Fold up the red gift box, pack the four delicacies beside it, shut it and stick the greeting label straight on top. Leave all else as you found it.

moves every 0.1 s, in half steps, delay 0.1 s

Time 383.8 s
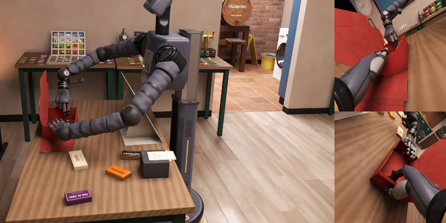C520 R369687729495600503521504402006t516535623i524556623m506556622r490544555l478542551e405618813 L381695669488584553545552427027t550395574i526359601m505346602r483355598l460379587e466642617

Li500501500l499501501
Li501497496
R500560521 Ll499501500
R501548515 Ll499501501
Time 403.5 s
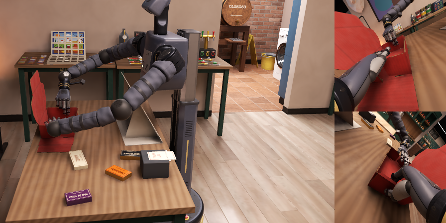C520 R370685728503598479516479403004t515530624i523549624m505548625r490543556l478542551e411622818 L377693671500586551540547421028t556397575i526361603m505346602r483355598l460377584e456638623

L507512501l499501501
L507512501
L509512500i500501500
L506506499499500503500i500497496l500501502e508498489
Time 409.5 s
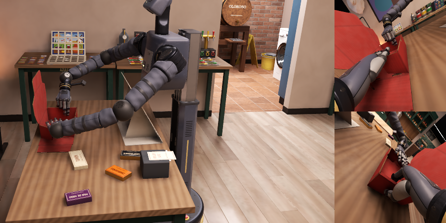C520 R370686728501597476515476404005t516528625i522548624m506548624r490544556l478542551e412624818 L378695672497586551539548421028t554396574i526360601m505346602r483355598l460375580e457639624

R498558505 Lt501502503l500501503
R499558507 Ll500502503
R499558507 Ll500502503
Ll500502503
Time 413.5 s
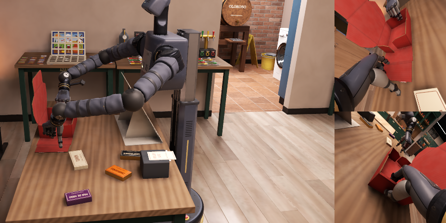C520 R370686727503598479514479403009t515526625i523550624m506550625r490543556l478542551e411623818 L381683633496600506558508419053t515500626i515407625m506457575r490460566l479461560e470618598

R500482500t500497500i500504501m500504500 Li500512486
R499464498500504500500t500494499i500513501m500513500r500499502l501499502 Lt500499497i500509485
R499446494t500491499i500518501m500520500r500499504l500499503 L499498503498500501500t501495493i500504492
R500434491502502499500t500496499i501516500r500497505l501498506e489466506 L497496506497500504500t500490485i500502495
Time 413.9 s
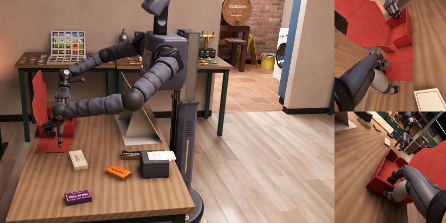C520 R369679727503598479511479403027t515520624i523562625m506562625r490542558l478541552e411619820 L381682634495600506558507419041t516494623i516421609m506457575r490460566l479461560e470617598

R501442472507502501500t500501500r500498506l500499504 L486488517491500509500t501489488i500501500l500500499
R502460444513506502500i501504500r500500504 L473476535483502518500t500494500i501505498m500500498r500500499l500500498
R501500422516514505500r500500504l500500502 L461466550474502528500t499504503i500500499m500499500r500499500l501500500
R495544414521522505500 L455464556470502532500t500499494i500499499r500500501l501500500
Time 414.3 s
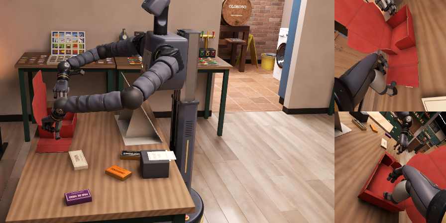C520 R369671716500599488506488401036t515521624i524571625m506572625r490541564l478540557e405615813 L375678640482598493557505418031t516486616i516424607m506457573r490460565l478461559e468614598

R490578422519528501500t500501500 L451470556469504535500t499500497i500501500m500500501r500500501
R484596436514530497500r500500501l501499502 L447486554467506536500t500495498i501505499m500500497r500500498l500500498
R487578459509524495500l501500501e488526443 L460496540474506528500t499501500i500501500m500501500r500499500l500500501
R494536485l501500501 L482498517t501500496i500497501r500500501l500500501
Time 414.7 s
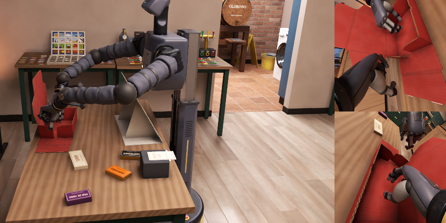C520 R367688703501600500487500401035t515522624i524572625m506572625r490540566l479539559e399620797 L364673650459587474553499415028t515484612i517426607m506456573r490460565l479461559e461612602

R499506498l500500501 Li499496501m500500502r500500501l500500501
L504498498501500502500t501500496
L502500499
hold
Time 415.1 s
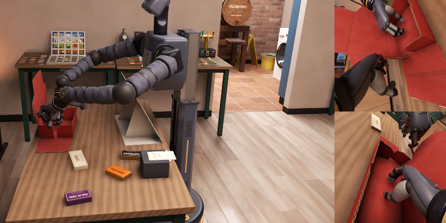C520 R367689703501600500485500401035t515522624i524572625m506572625r490540566l479539560e399620797 L364673650458587473553500415030t516484607i516422608m506456575r490460566l479461560e461612602

hold
hold
hold
hold
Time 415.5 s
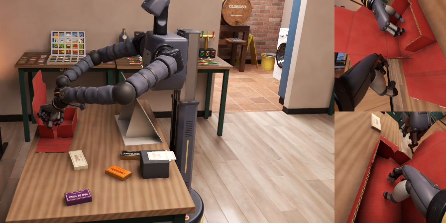C520 R367689703501600499485500401035t515522624i524572625m506572625r490540566l478539560e399620797 L364673650458587474553500415030t516484607i516422608m506456575r490460566l479461560e461612602

hold
R501498502
L503498501
hold
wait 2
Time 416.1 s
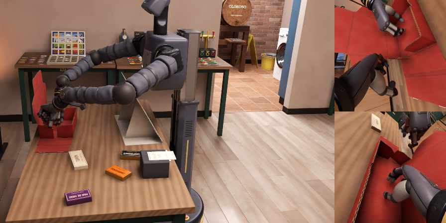C520 R367689703501600499485500401035t515522624i524572625m506572625r490540566l478539560e399620797 L364673651458587474553500415030t516484607i516422608m506456575r490460566l479461560e461612602

R500516500 L500522500
R501532502 L503544501e497514506
R502540504 L504552503
R503536501 L502546504
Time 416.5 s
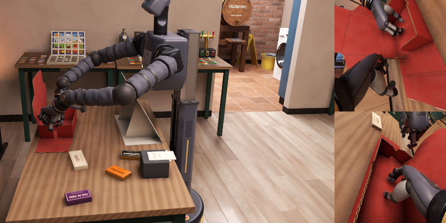C520 R367693703501600499485499401036t515521624i524572625m506572625r490540566l478539560e400622797 L364679651458587473553500415030t516484607i516422608m506456575r490460566l479461560e461615603

R505534504502498499500 L508530514500498500500
R503534505502498499500 L510514527
R503534505t500503500i500499500m500499500 L506504536
Rt500509499i499496500m500496499r500500498l500500498 L501504540
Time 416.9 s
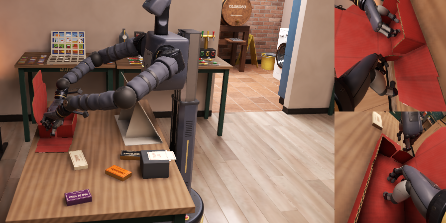C520 R367693703500600500486500401036t515520624i524571625m506571625r490540566l478539560e399623796 L367684655458586473554500416030t516484607i516422608m506456575r490460566l479461560e461619605

Rt501515497i499494499m500494498r500500497l501500497 L495502541
Rt501515498 L489502542
Rr500500497l501501497 L477502542
Rr500500497 L470504537
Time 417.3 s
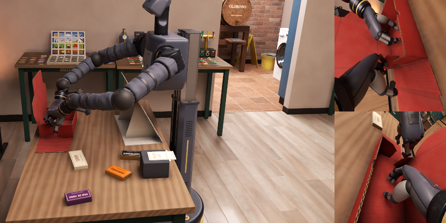C520 R367693703500600499486499401029t515525623i523571625m506566623r490540563l479539557e400623796 L366684664458586473554500416030t516484607i516422608m506456575r490460566l479461560e457622610

Rt500506499i500496500m500502501l500500498 L465504532
Rt500503500i500499500m500503501r500500497l500500498 L463502524
Rt500501501i500500501m500503502l500500498 L474502512
Rt500500501m500503501r499501498l500501499
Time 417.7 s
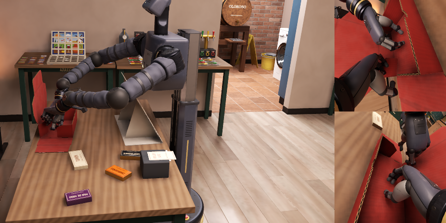C520 R367693703500600499486499401027t516526623i523569624m506567624r491540560l479540554e400623796 L360684671458587473554500416030t516484607i516422608m506456575r490460566l479461560e452622615

Rt499499501i500501501r499502500
Ri500502501r500501502l500500502
Rt499499501m500501501r500500503
Rt499498501l501499503
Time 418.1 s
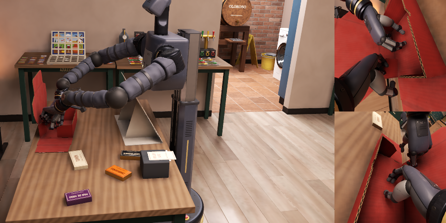C520 R367693703500600499486499401029t516525623i523568625m506570625r490541560l478540554e399623796 L359684671458586473554500416030t516484607i516422608m506456575r490460566l479461560e452622615

Ri500503501r500500502
Rm500502500r500500502
Rr500500502l500500501
Rl500500501
Li500500499
Rr500500501l500500501
L493506499
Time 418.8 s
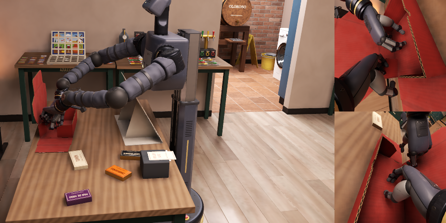C520 R367693703500600499486499401029t516525624i523567625m506571625r490541564l479540558e399623796 L359684671458586473554500416030t516484607i516422607m506456575r490460566l479461560e452622615

L490506499
L492506498i500499501
hold
hold
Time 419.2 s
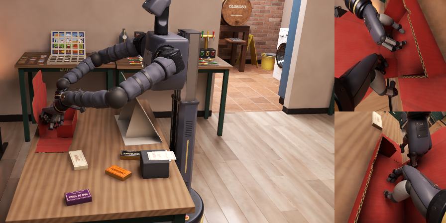C520 R367693703500600499486499401029t515525623i523568625m506571625r490541564l478540558e399623796 L359684671457586473554500416031t516484607i516422607m506456575r490460566l479461560e451622616

L515504478
L533504455
L530504441i500501500
L517504439e530480463
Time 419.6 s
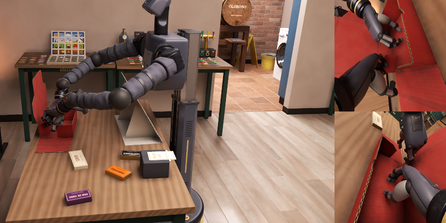C520 R367693703500600499486499401029t515525624i523567625m506571625r490541564l478540558e399623796 L364684663457586473554500416031t516484607i516422608m506456575r490460566l479461560e458622609

L503500442
L492490447
L491476462501500497500
L495468473502500495500
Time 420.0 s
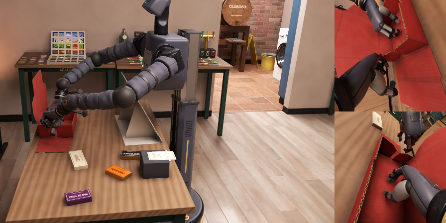C520 R367693703500600499486499401029t515525624i523567625m506571625r490541564l478540558e399623796 L365681652458587473554500416030t516484607i516422608m506456575r490460566l479461560e461616604

L505486472508498485500
L518514461514496475500
L524542444521496464500
L523562433528496460500
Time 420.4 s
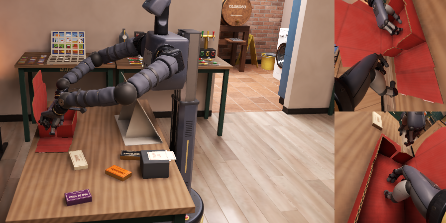C520 R367693703500600499486499401029t515525624i523568625m506571625r490541564l478540558e399623796 L370683643474595481555498417030t516484607i516422608m506456575r490460566l479461560e462614602

L514564433536498462500
L506556440540500469500
L501534463528500485500
L498516488
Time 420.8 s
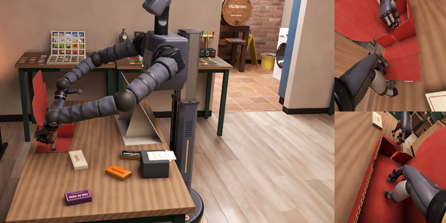C520 R367693703500600499486500401030t515525624i523567625m506571625r490541564l478540558e399623796 L373693632495600506556508418030t516484607i516422608m506456575r490460566l479461560e461623607

hold
L496504497499500498500
hold
hold
